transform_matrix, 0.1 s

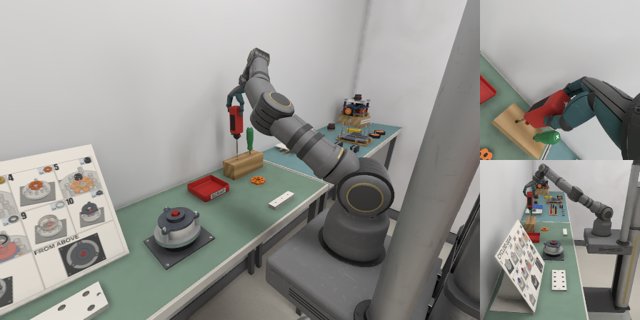R 598 -116 273, -1 -3 -100, 100 9 -2, 36, tips 15 14 105, 18 62 105, 4 62 105. Base. Camera -71 489 453, 67 -63 -39, -68 -73 -1
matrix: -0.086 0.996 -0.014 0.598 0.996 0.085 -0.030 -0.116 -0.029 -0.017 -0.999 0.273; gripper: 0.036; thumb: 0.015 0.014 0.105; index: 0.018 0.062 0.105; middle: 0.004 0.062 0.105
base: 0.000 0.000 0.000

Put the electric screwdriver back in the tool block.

matrix: -0.086 0.996 -0.014 0.597 0.996 0.085 -0.030 -0.115 -0.029 -0.017 -0.999 0.267; gripper: 0.020; thumb: 0.017 0.051 0.091; index: 0.017 0.039 0.098; middle: 0.004 0.049 0.101
